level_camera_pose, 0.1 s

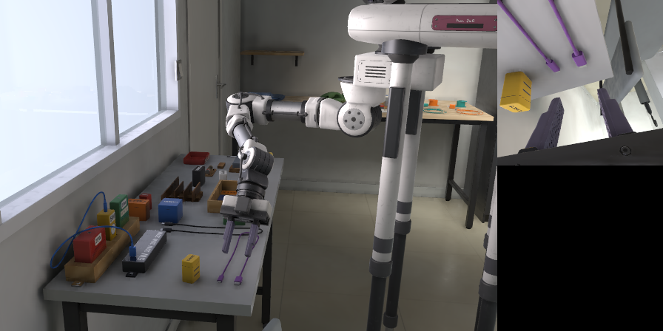R -20 502 1056, -21 76 -62, 96 2 -30, 44. Base. Camera 1400, 0 27 96, 100 -1 0
R495626514479576438596502470044 B500500500

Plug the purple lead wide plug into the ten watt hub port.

R496630513485573433598502480044
